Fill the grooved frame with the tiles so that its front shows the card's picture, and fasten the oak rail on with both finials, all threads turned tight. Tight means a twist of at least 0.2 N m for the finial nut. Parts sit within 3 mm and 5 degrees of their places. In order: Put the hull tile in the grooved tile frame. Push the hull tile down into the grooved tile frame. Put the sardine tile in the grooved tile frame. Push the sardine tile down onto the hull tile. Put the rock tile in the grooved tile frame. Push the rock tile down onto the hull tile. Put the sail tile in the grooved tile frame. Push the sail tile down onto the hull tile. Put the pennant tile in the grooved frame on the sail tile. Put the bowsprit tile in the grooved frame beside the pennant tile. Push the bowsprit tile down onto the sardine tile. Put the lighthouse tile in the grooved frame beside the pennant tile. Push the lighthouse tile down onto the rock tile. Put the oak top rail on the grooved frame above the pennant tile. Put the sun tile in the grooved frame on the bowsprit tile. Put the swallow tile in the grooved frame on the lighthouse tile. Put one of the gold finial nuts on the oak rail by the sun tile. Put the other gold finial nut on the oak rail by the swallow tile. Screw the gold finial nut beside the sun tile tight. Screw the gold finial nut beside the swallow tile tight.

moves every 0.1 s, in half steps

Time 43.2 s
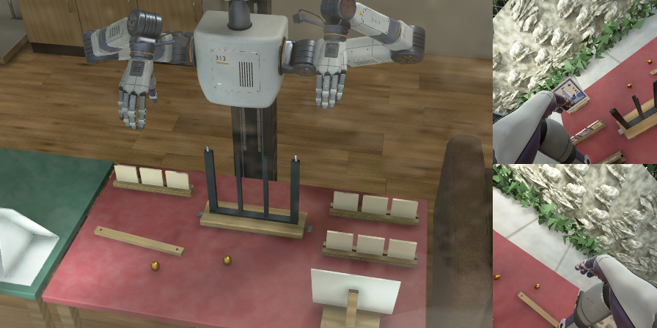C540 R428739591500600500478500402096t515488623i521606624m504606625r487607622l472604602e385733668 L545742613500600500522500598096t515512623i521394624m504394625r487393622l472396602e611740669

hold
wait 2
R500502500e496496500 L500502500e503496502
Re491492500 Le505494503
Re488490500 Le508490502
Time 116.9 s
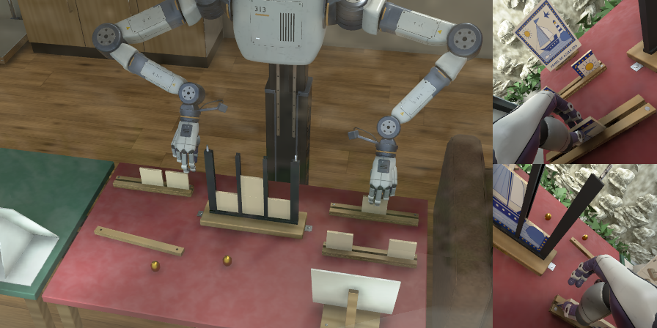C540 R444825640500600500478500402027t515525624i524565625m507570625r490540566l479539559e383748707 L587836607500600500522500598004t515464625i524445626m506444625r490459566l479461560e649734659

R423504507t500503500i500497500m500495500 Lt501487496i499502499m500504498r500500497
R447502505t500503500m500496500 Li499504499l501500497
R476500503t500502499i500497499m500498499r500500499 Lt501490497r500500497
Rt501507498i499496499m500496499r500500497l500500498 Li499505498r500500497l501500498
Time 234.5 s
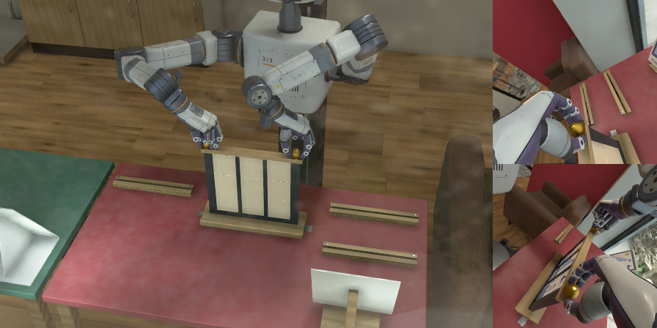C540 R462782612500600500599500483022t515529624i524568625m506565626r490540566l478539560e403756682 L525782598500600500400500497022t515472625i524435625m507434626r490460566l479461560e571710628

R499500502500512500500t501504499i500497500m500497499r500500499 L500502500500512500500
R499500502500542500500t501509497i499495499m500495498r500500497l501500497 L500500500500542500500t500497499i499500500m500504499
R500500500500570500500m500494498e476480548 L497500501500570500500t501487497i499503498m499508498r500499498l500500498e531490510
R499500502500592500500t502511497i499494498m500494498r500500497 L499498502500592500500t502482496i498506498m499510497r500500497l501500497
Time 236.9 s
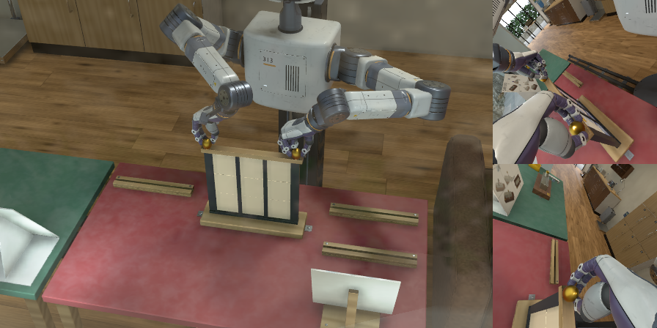C540 R463782614499600500425499566006t501539620i524561625m505558623r490543556l478542551e446718667 L526782599500600499587500450016t521468624i524437625m505437625r490457556l478458551e617753615

L495498497503504499500
Lt489480492
R493496487501502498500t514517495i498491497m500491497 Lt491481493
R493496487501500498500t514513497i498492498m500494498r500500501l500500501 Lt494491497i499504499m500505498
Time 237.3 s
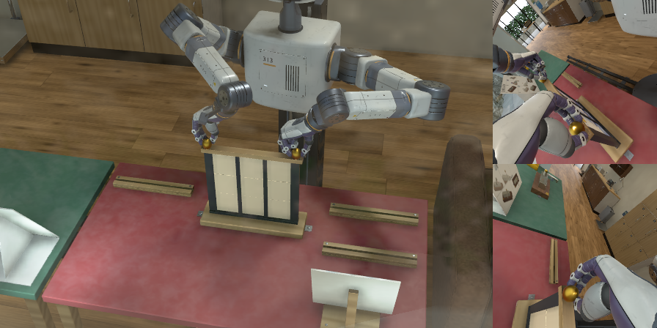C540 R463782614499600500425499566005t501539621i524561625m505557624r490543556l478542551e446718667 L526782599500600499587500450017t521468624i524437625m505437625r490457556l478458551e617753615

R493496487501496498500t511502501i499499500m501501500r500497503l501499504 L494498494503496499500t500501500i500499500m500499500
R493496487498478499500t509491503i500505501m501508501r500496506l501498506 L494500494503478499500t500502500i500497500m500497500
R494498490498454499500t509488503i500507500m501510501r500498505l501498507 L496500495502452501500t500504500i500496500m500495500
R494498490501428498500t511487503i500506500m500510501r500500504 L497502496502428501500
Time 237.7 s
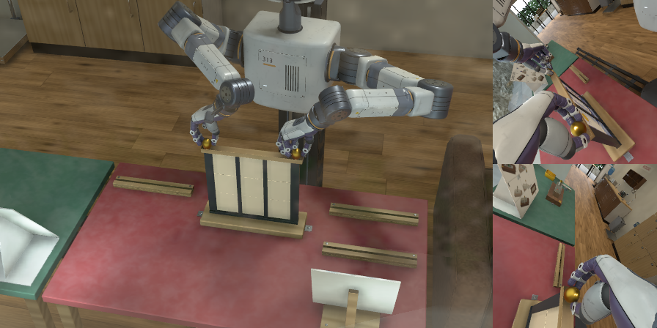C540 R462782612499600499413500550024t505528624i523567625m506566625r490540562l479540558e445717668 L526782598500600500595500469024t522473624i524434625m505433626r490457556l478458551e619753617

R497500496503410499500t515492501m500505500r500500502l500499503e466478536 L498500499500410500500i500499500m500498500e549478536
R500500500501408498500t515495500i500501500m500501500r500500502 L497500501500408500500t499500500i500501500
R503498504500416500500t510498500r500500502 L498496503500416500500i500501500
R501498503500438500500t500502500r500500502 L498500503502438501500
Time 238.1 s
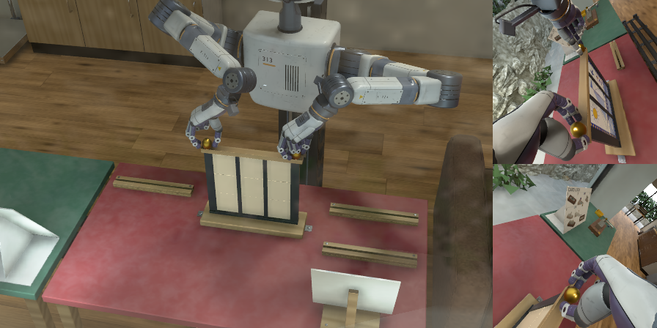C540 R462782612500600500400500493032t521522624i523569625m506569625r490540564l479539559e438714675 L525781598500600500596500527026t521474624i524434625m505432626r490457556l478458551e627749623

R499500497500462500500t495503500r500500502 L498500499502462501500
R499502497500482500500 L499502497500482500500
Rt497502500 L501500498
hold
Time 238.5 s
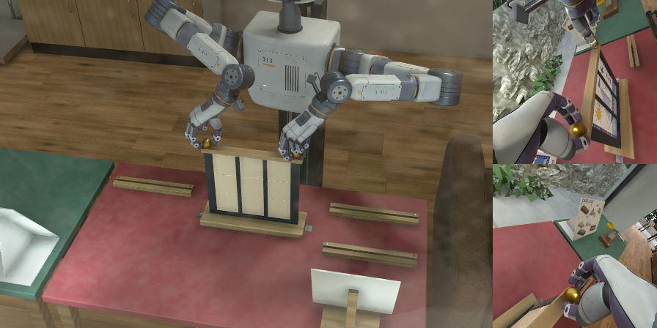C540 R462782612500600500402500481030t516524624i523569625m506568625r490540566l479539559e434714678 L525782598500600500592500538026t521474624i524434625m505432626r490457556l478458551e627747624

Rt498500500m500499500 Lt496499500i499499501m501501500r500501502l500501502
Rt499499500i500496500m500495500 Lt494500500i499503501m501505500r500503510l501503509
Rt500499500 Lm501505500
Ri500496500m500495500 Li500506500m500506500
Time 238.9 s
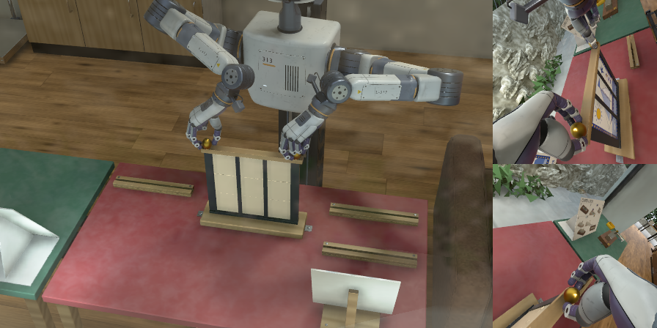C540 R462782612500600500402500481027t515523624i523565625m506564625r490540566l479539559e434714678 L525782598500600500593500538024t516475625i523436626m506436626r490460565l479462559e627747624

Ri500495500m500495500 Li500506500m500506500
Rm500495500 Li500502500m500506500
Ri500495500m500495500 Lt499492498i500504498m500503498l500499499
Ri500495500m500501500 Lt501480495i499509497m500507496r500500497l500499498
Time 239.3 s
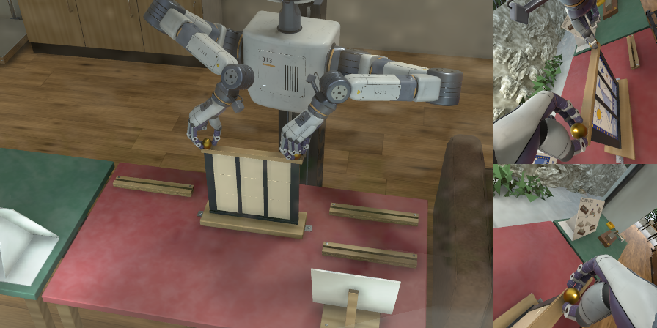C540 R462782612500600500402500481023t515522624i523560625m506560626r490540566l479539559e434714678 L525782598500600500593500538021t516475625i524439626m506439626r490460566l479461559e627747623

Ri500495500 Lt502469489i498514494m499511493l501500497
Rt500503500i500499500m500498499 Lt502469489i497514495m499513494r500500497l501500497
Rt501514497i499494497m499491497r500500499l500500499 Lt502469488i497516494m499514493r500500497
Rt502524494i498490496m499487495r500500497l501500497 Lt502470489r500500497l501500497
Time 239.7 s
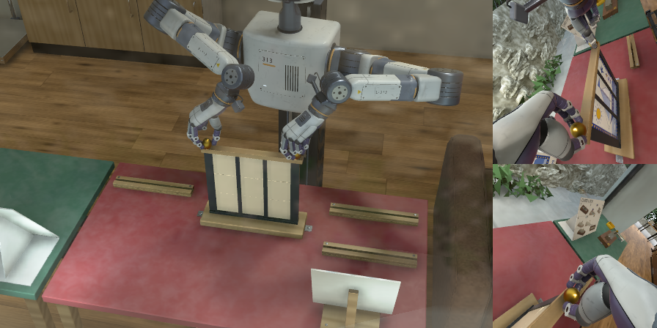C540 R462782612500600500402500481020t515525624i524559625m506560625r490540565l478539559e434714678 L525782598500600500593500538018t516472624i524439625m506440625r490460562l479461556e628748624

Rt502522494 Lm500513494r500500497
Rt502522494i498489496m500488495r500500497 Lr500500497l500500498
Rr500500497l501501497 Lr500499497l500500498
Rt502523493i498488496
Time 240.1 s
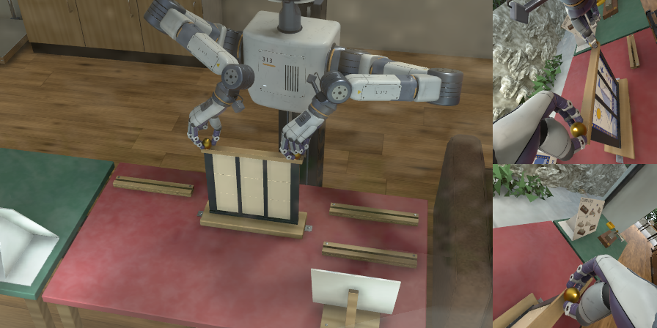C540 R462782612500600500402500481019t515525624i524559625m507560626r490540561l479539555e434714678 L525782598500600500592500538018t517472624i524439625m506440625r490460559l479461553e628747624

Rm499487495r500500497
Rt502524492m499487494r500500497l500500498 Lr500499498l500499499
R501500498500502500500 L500500500500502500500
R501500498500510500500t503525492i497488495m499486493r500501498l500500498e511496497 L500500500500510500500
R501500498500520500500t503526492i497487495m499485493l500501498e518496492 L500500500500520500500r499499499l500499499
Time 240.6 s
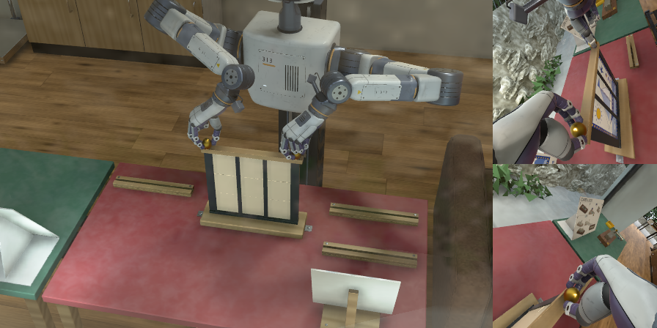C540 R462782612500600500401500483018t514526624i524559625m506560626r491540558l479540553e435713678 L525782598500600500593500536018t517472624i524439625m506440625r490459557l479460552e627748623

R501500498500530500500t504529490i497485494m499484492 L500500500500530500500
R500500500500538500500r499501499 L500500500500538500500e494504494
R500500500500542500500i497486494r499501499l500501499 L500500500502542501500r500498499l500499500
R500500500500542500500t508529490 L500500500502544501500t497470488m499512495
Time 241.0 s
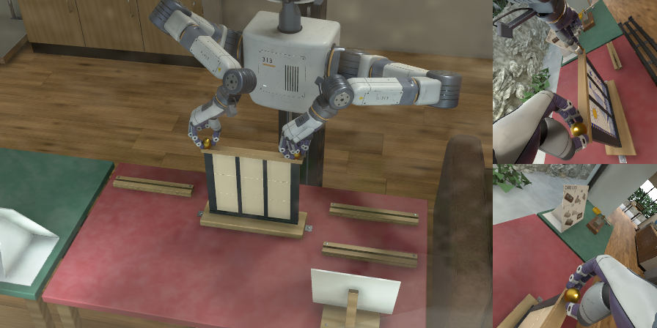C540 R462782612500600500400500503018t511526624i524557625m507560626r490541557l479541551e439714674 L525782598500600500598500517018t520473624i524439626m506440625r490458556l478459551e626749622

R502500501500542500500 L500500500500544500500
R501500503500542500500t511529490i498488495m498482491r500502499 L499500502500542500500
R501500503500544500500 L501500503500542500500t493471488i497517493m500510495
R501500503500544500500t513529490m498481490e521508482 L501498503500542500500
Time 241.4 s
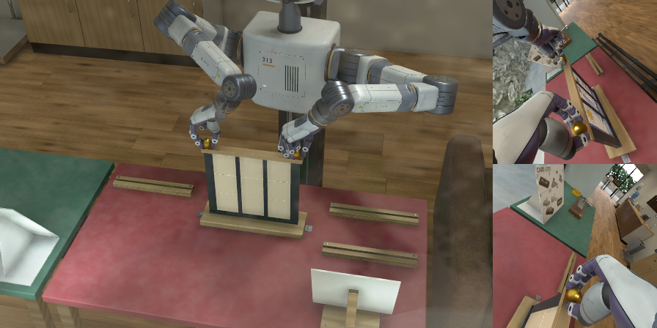C540 R462782612500600500406500534017t509527624i524556625m505561626r490543556l478541551e442716671 L525782598500600500599500485016t524471624i524438626m505443624r490457556l478458551e623751619

R502498501500544500500 L501498503500544500500t490472489i497518493
R502498501500544500500 L501498503500544500500
R500498500500540500500t514528490i496487494m504483491 L501498503500540500500t488472489e474498485
R500498500500534500500 L501498503500534500500
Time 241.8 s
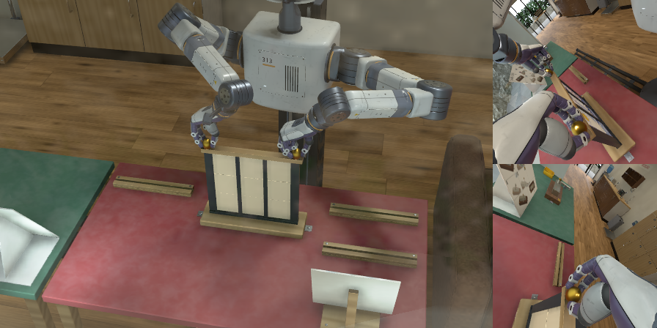C540 R462782612500600500419500559015t508529623i525557625m502560626r490543556l478541551e445718668 L525782598500600500591500459015t524470624i525438626m505443624r490457556l478458551e618753616

R500498500500522500500 L501498503500524500500t487472489m501508496
Rt516526490m499482491
Ri495483493 Lt486472489
Rt516526490m497481490
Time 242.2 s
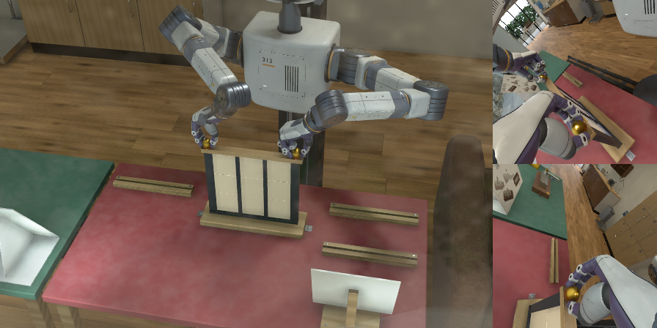C540 R463782613501600501425500566016t509529623i525559625m506561626r490543556l478541551e446719667 L525782598500600500587500450015t524470624i525438626m505443624r490457556l478458551e616753615

Lt485472489m501507497
Rt513519495i496487496m501487494 Lt489480493i497513496m500505498
R497496498499502502500t504505499i499496499m505497499 Lt496494499i499504499m500502499
Rt500498500i500501500m505504501 Lt500501500i500499500m500499500
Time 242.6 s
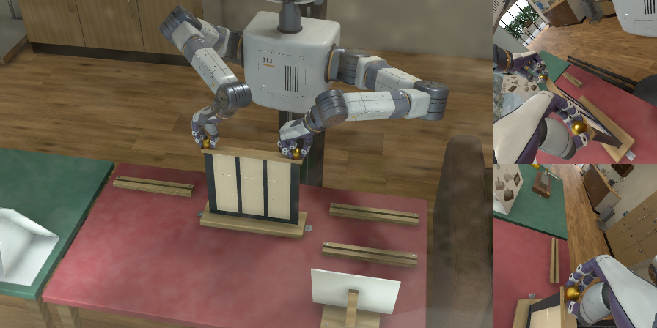C540 R463782613500600500425500566016t509529623i525561626m503560626r490543556l478541551e446719667 L525782598500600500587500450016t523471624i525437626m505443624r490457556l478458551e616753615

Rt500496500i500502499m502505500 Lt500503500i500497500m500497500
Rt501495500i500506499m501507499 Lt500505499i500494499m500493500
R498498499t504488500i501515499m501514498r500499502l501498503 Lt495512500i500488499m501483501r500501502l500500503
Rt505491501i499513500m501513499r500498506l500498505 Lt493510500i499491499m501482500r500502506l501502505
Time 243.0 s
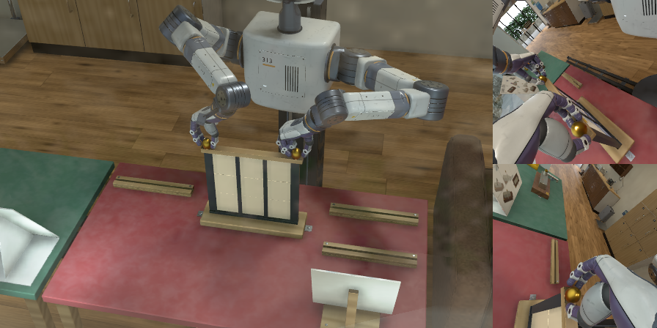C540 R462782612500600500425500567030t510523623i526567625m506568625r490543556l479541551e446719667 L525782598500600500586500449029t523477624i525430626m505435625r490457556l478458552e616753615

Rt504496501i498508500m501507500r500498504 Lt493504501i499495500m501489501r500502504l500501503
Rt503501501m500500501r500498506 Lm501498500r500502506l501502505
Rm500498500r500499505l500501503 Lt498498500r500501505
Ri500499500 Lt499499500m500502500
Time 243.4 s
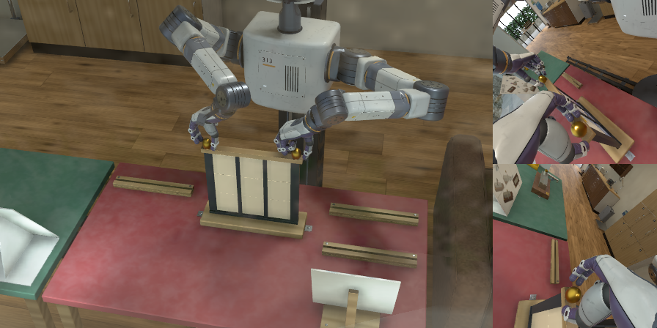C540 R462782612500600500425500567042t514519624i524575625m506575626r490540563l478540556e446719667 L525782598500600500586500449041t516481625i524425626m506425625r490460563l478461558e616753615

Rl500500503 Ll500500502
R500496500r500500501 L500494500t499500500r500500502
R500480500 L500478500r500500501
R499458502l501500501 L502458501500498500500
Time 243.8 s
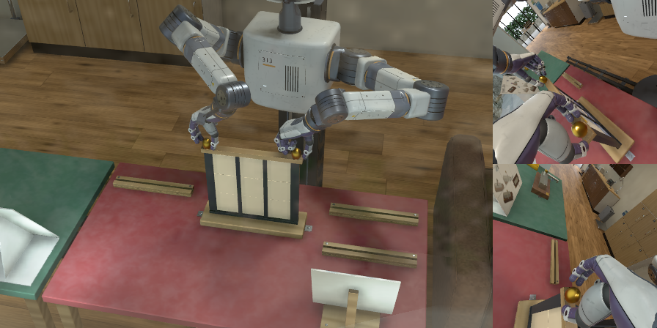C540 R462781612500600500425500567041t515519624i524574625m506575625r490540566l478540559e446718667 L525780598500600500586500449040t515481624i524425626m506426625r490460566l478461560e616752615

R496436507500494500500e512466523 L507438504500494500500
R490428513500488500500l501499501e515452536 L514428508500488500500
R483440523500476500500e500452546 L526440515500476500500
R477464533500466500500e476464551 L537464520500466500500
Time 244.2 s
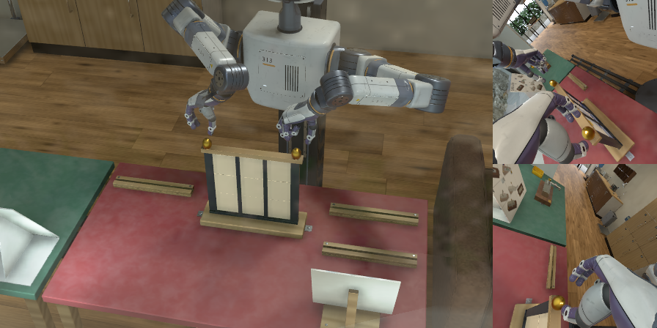C540 R460768614500600500420500560041t515519624i524574625m506575625r490540566l479539560e448711673 L528768599500600500590500457040t515481624i524425626m506426625r490460566l478461560e618747617

R472480537500460500500 L543482522500460500500
R472484537500460500500 L542486519500462500500
R471486536500462500500 L541486521500462500500
R471488536500462500500 L543488522500462500500
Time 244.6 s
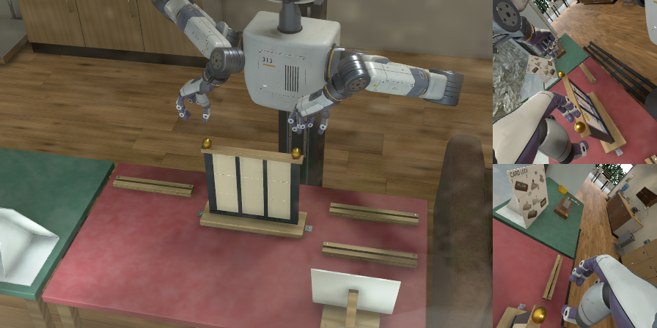C540 R455765622500600500407500537041t515519624i524574625m506575625r490540566l479539560e439706684 L536765603500600500598500482040t515481624i524425626m506426625r490460566l478461560e629748624

R471488536500462500500 L543488522500460500500
R472488537500462500500 L543488522500460500500e545502543
R471488536500462500500 L543486522500460500500
R472488537500462500500 L541486521500462500500
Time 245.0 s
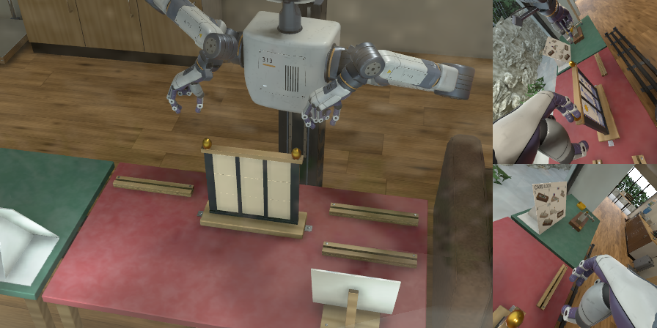C540 R449762629500600500401500511041t515519624i524574625m506575625r490540566l479539560e429705695 L545762608500600500600501509040t515481624i524425626m506426625r490460566l478461560e638749633

R475488532500468500500 L534490517501468498500
R482492524502474501500e472500542 L527492513501476498500
R490496510 L515496506
L506498501500496500500
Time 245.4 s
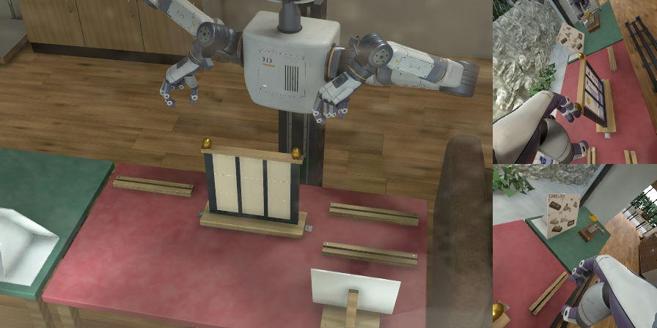C540 R445761634500600500400500494041t515519624i524574625m506575625r490540566l479539560e423705703 L550760611500600500597500526040t515481624i524425626m506426625r490460566l478461560e643751637

R501500498500500500500
hold
R499500502
hold
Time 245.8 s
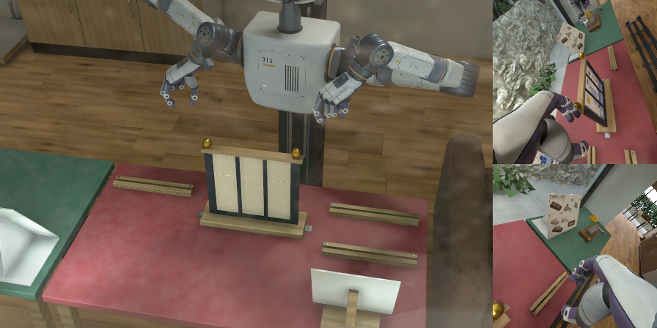C540 R445761634500600500400500493041t515519624i524574625m506575625r490540566l479539560e423705703 L550760610500600500596500527040t515481624i524425626m506426625r490460566l478461560e643751638

hold
R502500501
hold
R501500503
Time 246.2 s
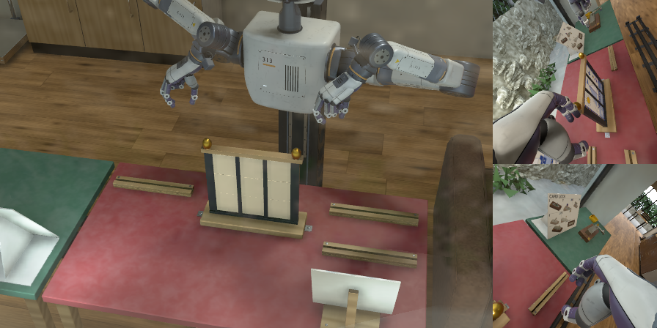C540 R445761634500600500400500493041t515519624i524574625m506575625r490540566l479539560e423705704 L550760610500600500596500526040t515481624i524425626m506426625r490460566l478461560e643751637

hold
hold
hold
hold
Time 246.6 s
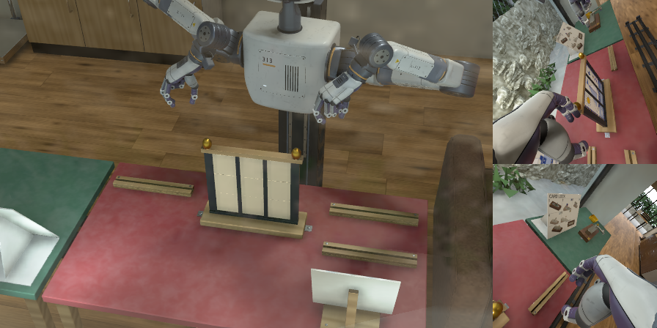C540 R445761635500600500400500493041t515519624i524574625m506575625r490540566l479539560e423705704 L550760610500600500596500526040t515481624i524425626m506426625r490460566l478461560e643751637

hold
hold
hold
hold
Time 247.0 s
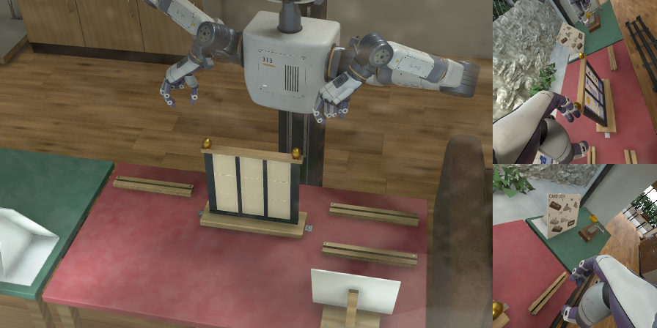C540 R445761635500600500400500493041t515519624i524574625m506575625r490540566l479539560e423705704 L550760610500600500596500526040t515481624i524425626m506426625r490460566l478461560e643751637

hold
hold
hold
hold
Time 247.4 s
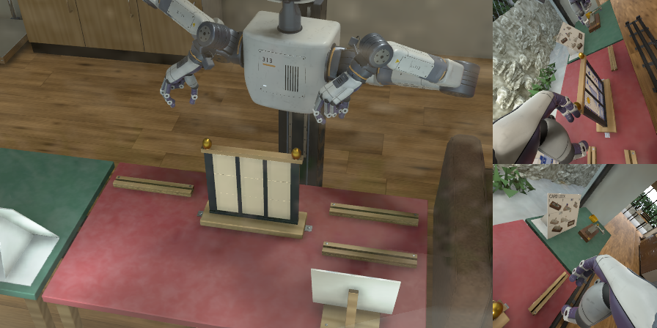C540 R445761635500600500400500493041t515519624i524574625m506575625r490540566l479539560e423705704 L550760610500600500596500526040t515481624i524425626m506426625r490460566l478461560e643751637

done
